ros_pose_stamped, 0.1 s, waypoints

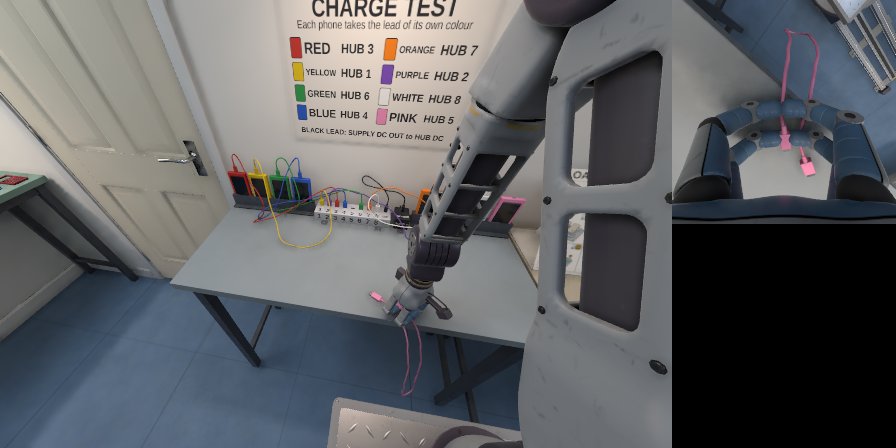R 579 69 845, -5 2 -100, -68 73 5, 0, tips 18 -8 129, 18 4 129, -18 12 128, -18 -10 128. Base. Head 9 42. Camera 281 203 1415, 73 11 -67, 15 -99 0
pose: {position: {x: 0.5793, y: 0.0689, z: 0.8454}, orientation: {x: 0.365, y: -0.931, z: -0.018, w: 0.022}}
gripper: {position: 0.0000}
thumb: {thumb_x: 0.0185, thumb_y: -0.0084, thumb_z: 0.1287}
index: {index_x: 0.0184, index_y: 0.0045, index_z: 0.1294}
middle: {middle_x: -0.0184, middle_y: 0.0120, middle_z: 0.1282}
ring: {ring_x: -0.0184, ring_y: -0.0103, ring_z: 0.1275}
base: {forward: 0.0000, left: 0.0000, turn_left: 0.000}
head: {pan: 0.151, tilt: 0.740}

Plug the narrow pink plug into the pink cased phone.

pose: {position: {x: 0.5795, y: 0.0682, z: 0.8426}, orientation: {x: 0.365, y: -0.931, z: -0.018, w: 0.022}}
thumb: {thumb_x: 0.0185, thumb_y: 0.0040, thumb_z: 0.1209}
index: {index_x: 0.0184, index_y: -0.0162, index_z: 0.1145}
middle: {middle_x: -0.0184, middle_y: -0.0072, middle_z: 0.1165}
ring: {ring_x: -0.0184, ring_y: 0.0075, ring_z: 0.1168}
base: {forward: 0.0000, left: 0.0006, turn_left: 0.000}
head: {pan: 0.150, tilt: 0.740}
